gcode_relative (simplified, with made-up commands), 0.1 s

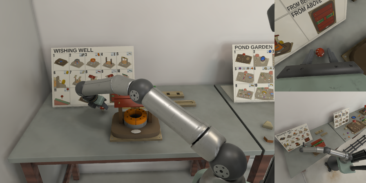R 730 -261 937, -1 -60 -80, -100 1 0, 47. Camera 71 585 1611, 40 -78 -48, -89 -45 -1

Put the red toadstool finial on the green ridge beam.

G91 G1 X-0.1 Y-0.5 Z-0.4
